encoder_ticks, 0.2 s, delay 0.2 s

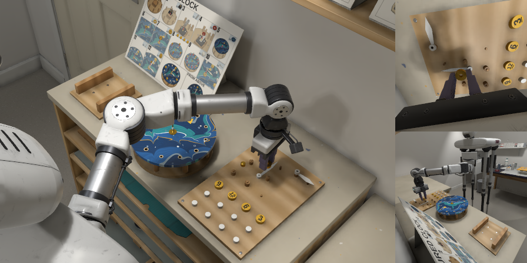R joints -29 103 94 79 77 88 -134, 828 -115 49, 1 0 -100, -99 10 -1, 25. Torso joints 585. Base. Camera 23 -420 1020, 58 39 -72, 57 -82 2
1723,3220,3117,2944,2925,3052,525,25,585,0,0,2048

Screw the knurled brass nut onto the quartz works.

1543,3263,3093,3036,2883,3059,401,13,585,0,0,2048
